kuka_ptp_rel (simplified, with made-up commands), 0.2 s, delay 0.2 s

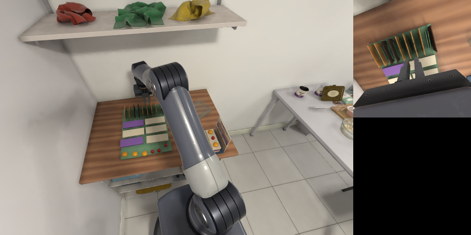R joints -12 59 49 -2 67 17, 678 131 135, 11 -1 -99, -8 -100 0, 14. Torso joints 510. Base. Head -16 50. Camera 16 134 741, 62 -17 -77, -27 -96 0

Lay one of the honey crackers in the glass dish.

PTP_REL {A1 1.65, A2 2.52, A3 -0.71, A4 0.07, A5 -1.76, A6 -0.80}
